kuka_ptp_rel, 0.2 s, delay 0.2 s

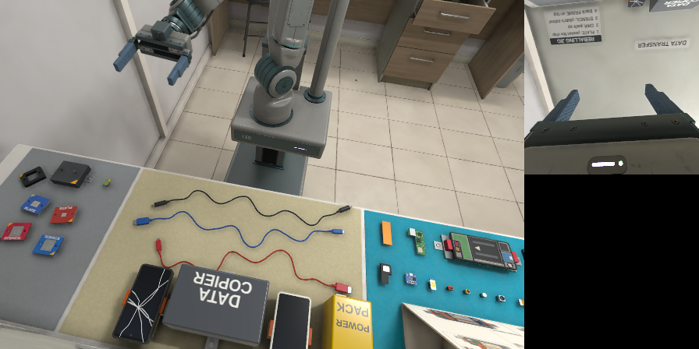R joints 49 -15 -11 138 103 59 51, 398 -236 312, 100 -4 -8, 4 100 -4, 110. Torso joints 408. Base. Camera 860 99 700, -56 -8 -82, -22 97 6

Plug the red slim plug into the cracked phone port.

PTP_REL {A1 -0.07, A2 -0.01, A3 0.01, A4 0.07, A5 0.09, A6 -0.06, A7 -0.10}
SET_torso({t1 -17.9})
